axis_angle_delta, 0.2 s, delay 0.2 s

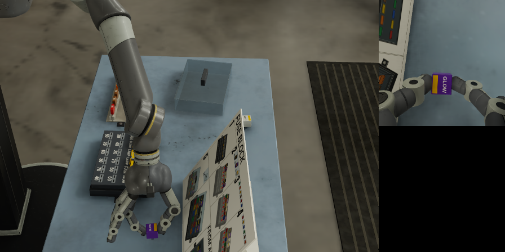R 514 -663 921, 2 -36 -93, -100 -4 -1, 21, tips 0 -24 175, 30 98 175, 0 21 177, -30 95 176. Camera 574 -1607 2027, 3 77 -64, 100 -4 0

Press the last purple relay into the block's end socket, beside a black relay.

position: -0.3 1.0 6.0; rotation: 0.00 0.02 1.00 9.0; gripper: 0.7; thumb: 0.0 2.2 -0.9; index: 0.0 -0.2 0.1; middle: 0.0 -3.3 -1.6; ring: 0.0 0.0 0.0
